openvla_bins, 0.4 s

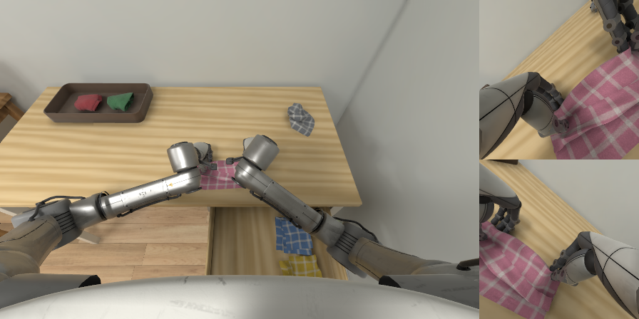R 35 7 765, 0 56 83, -6 -82 56, 0, tips 17 41 136, 27 54 136, 6 54 137, -11 52 132. L -132 21 809, 0 57 82, -13 82 -56, 29, tips 15 -27 134, 25 -73 136, 7 -70 135, -11 -69 132. Base. Head 0 56. Camera 1519, 0 -56 -83

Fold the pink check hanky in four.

128 128 128 128 128 128 0 128 128 128 128 128 128 128 128 128 128 128 128 128 131 126 128 128 128 39 129 124 128 128 133 128 128 133 128 128 134 128 128 128 128 128 128
